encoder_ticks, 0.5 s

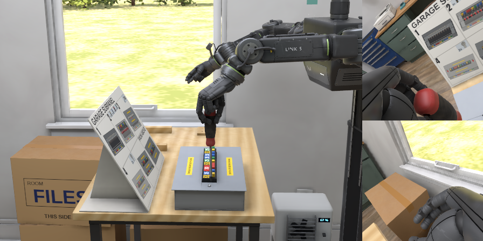R joints 54 87 -69 123 28 -58 156, 519 -400 191, 72 34 -60, 26 -94 -22, 18, tips 13 24 104, 20 54 105, 5 55 105, -8 34 56, -18 33 50. L joints 114 66 -117 78 90 -52 17, 604 454 257, 0 1 -100, -100 -7 0, 12, tips 8 -26 104, 22 -57 106, 4 -45 102, -8 -36 47, -18 -35 43. Torso joints 750. Base. Camera 861 1698 619, -14 -95 -27, -99 15 -1
2666,3037,1258,3448,2363,1383,3823,18,13,24,104,20,54,105,5,55,105,-8,34,56,-18,33,50,3348,2797,721,2935,3068,1457,2246,12,8,-26,104,22,-57,106,4,-45,102,-8,-36,47,-18,-35,43,750,0,0,2048

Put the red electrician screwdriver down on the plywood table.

2666,3037,1258,3448,2363,1384,3823,18,13,24,104,20,54,105,5,55,105,-8,34,56,-18,33,50,3350,2796,724,2933,3070,1453,2244,0,16,-44,98,18,-39,99,4,-43,102,-9,-36,47,-17,-34,43,750,0,0,2048
